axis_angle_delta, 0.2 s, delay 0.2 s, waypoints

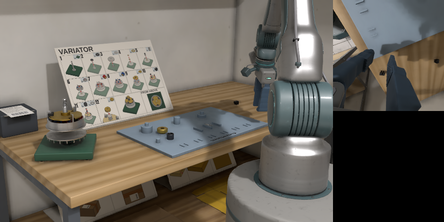R 410 -401 75, 17 -12 -98, 77 -60 21, 37. Base. Camera -404 795 460, 71 -65 -28, -68 -74 1

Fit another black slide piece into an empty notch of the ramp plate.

position: -3.3 -9.1 -3.3; rotation: -0.24 0.73 -0.64 0.7
